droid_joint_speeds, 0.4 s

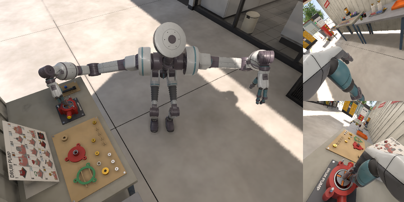R joints 2 64 75 87 98 -97 -43, 415 -815 107, 6 7 -100, 92 38 9, 0, tips 21 46 153, 25 67 155, 8 56 79. L joints 8 79 71 118 88 -97 17, 508 568 259, 0 0 -100, -100 0 0, 119, tips 21 14 152, 30 -130 154, 6 -130 154. Torso joints 270. Base. Camera 1401 -158 1230, -66 1 -75, 2 100 0

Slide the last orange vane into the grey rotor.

[0.00, -0.02, -0.02, 0.00, -0.01, 0.02, -0.02, 1.00, 0.000, 0.000, 0.000, 0.000, 0.000, 0.000, 0.000, 0.000, 0.000, 0.00, 0.00, 0.00, 0.00, 0.00, 0.00, 0.00, 0.00, 0.000, 0.000, 0.000, 0.000, 0.000, 0.000, 0.000, 0.000, 0.000, 0.000, 0.000, 0.000, 0.000]
